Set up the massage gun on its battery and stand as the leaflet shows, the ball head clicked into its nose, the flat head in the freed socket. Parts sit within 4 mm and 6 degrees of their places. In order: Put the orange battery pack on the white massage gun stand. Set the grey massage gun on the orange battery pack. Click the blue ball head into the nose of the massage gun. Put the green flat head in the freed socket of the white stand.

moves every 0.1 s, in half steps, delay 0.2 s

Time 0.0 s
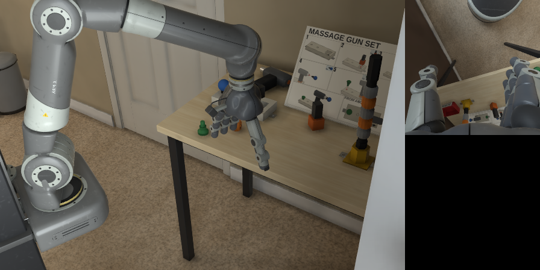C536 R515686499500600500448500586152t500408676i530590678m500590678r470590678e421587488

hold
B503500502
B512500507
B525500515
B536501522
B545501528
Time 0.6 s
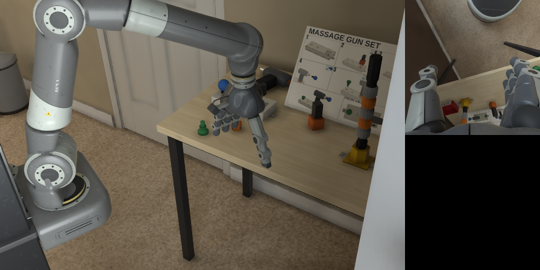C536 R518686505500600500447500585152t500408676i530590678m500590678r470590678e425587491

R499500503 B553501531
B559502534
B563502538
B563502537
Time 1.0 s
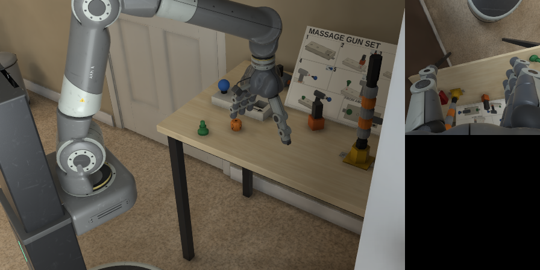C536 R534686531500600500439500579152t500408676i530590678m500590678r470590678e443587508

B561502536
B557502534
B551502530
B543501524
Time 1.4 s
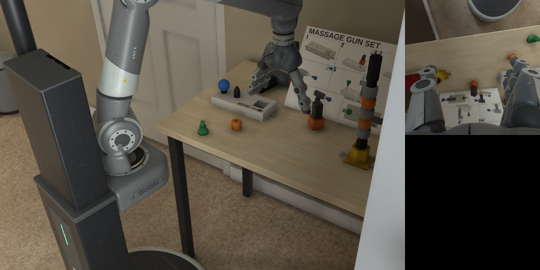C536 R549686564500600500430500572152t500408676i530590678m500590678r470590678e461587530

B532501517
R500498496 B521500512
B509500505
hold
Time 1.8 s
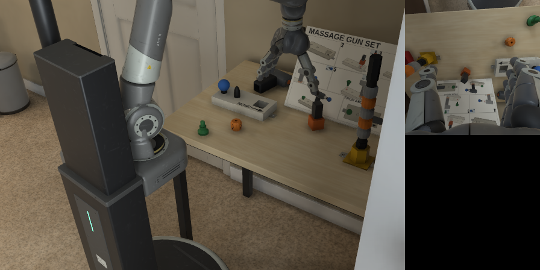C536 R556686582500600500426500567152t500408676i530590678m500590678r470590678e470587543

hold
hold
hold
hold
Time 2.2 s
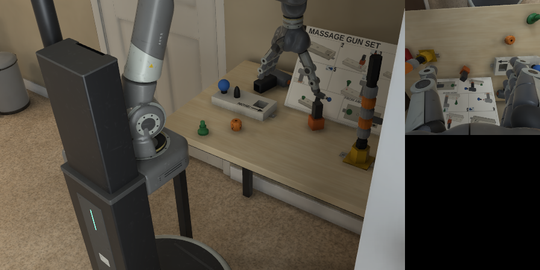C536 R557686582500600500426500567152t500408676i530590678m500590678r470590678e470587544

R506506504498506501500t500503500i500497500m500497500r500497500
R515514509497514503500t500511500i500489500m500489500r500489500
R527526517497522503500t500511500i500489500m500489500r500489500
R537536521496528502500t500510499i500490499m500490499r500490499
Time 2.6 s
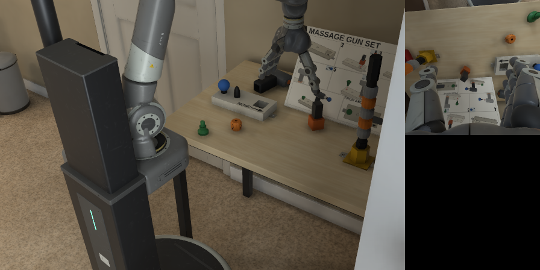C536 R558687583499600499430500571149t500412677i530585679m500585679r470585679e473588545

R547544528498532501500t500508499i500490499m500490499r500490499
R553550532499534498500t500507500i500489500m500489500r500489500
R558556534500534496500t500506500i500488500m500488500r500488500
R559560535501534493500t500507500i500488500m500488500r500488500
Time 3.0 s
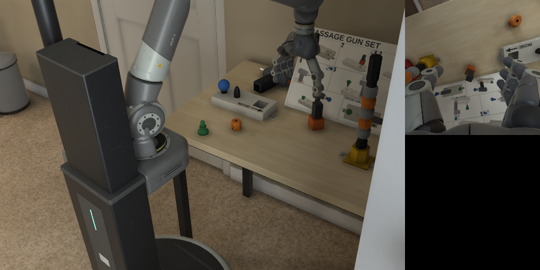C536 R568697589497600497449501586123t500424676i530571678m500571678r470571678e485594553

R556558533505532491500t500508499i500488500m500488500r500488500
R549550527507526491500t500508499i500488500m500488500r500488500
R537534519505518491500t500509499i500488500m500488500r500488500
R523522512503512492500t500510500i500488500m500488500r500488500
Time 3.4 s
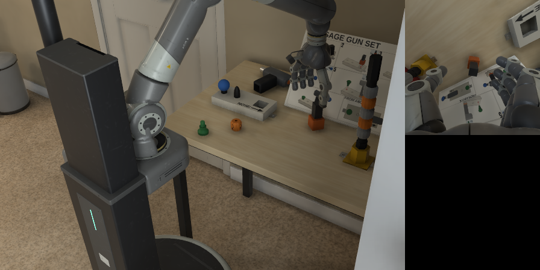C536 R580709596501600499471501596100t500432676i530556678m500556678r470556678e496602560

R509510507502506495500t500511500i500488500m500488500r500488500
Rt500511500i500488500m500488500r500488500
R500498500502500499500t500511500i500490500m500490500r500490500
Rt500512500i500495500m500495500r500495500
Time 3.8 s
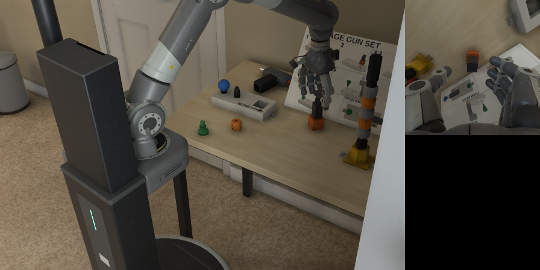C536 R583713598504600500477501597074t500444676i530541678m500541678r470541678e497604561

Rt500512500i500497500m500497500r500497500
Rt500512500i500498500
Rt500501500m500498500r500498500
R500504500t500501500m500499500r500499500
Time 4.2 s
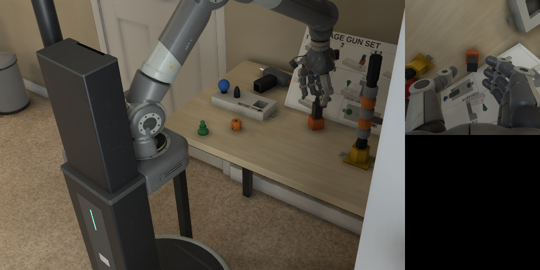C536 R583712598504600501477500597055t500457676i530535678m500536678r470536678e497604561

R500518500t500502500i500499500m500499500r500499500
R502532499t500513498i500494499m500494499r500494499
R504540498t500505500i500501500m500499500r500499500
R502542499t500508500i500496500m500495500r500495500
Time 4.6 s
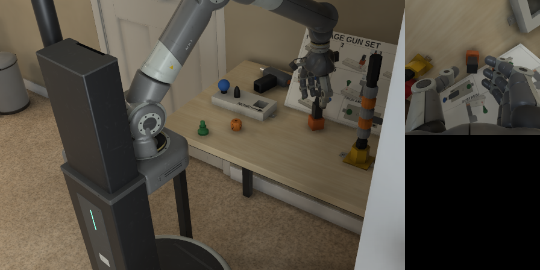C536 R583716598504600501477500597049t500461676i530533678m500533678r470533678e498605562

R500538500t500511501i500489501m500489501r500489501
R500534500i500488500
R502530499t500512500i500489500m500494500r500494500
R503522501t500505500r500494500
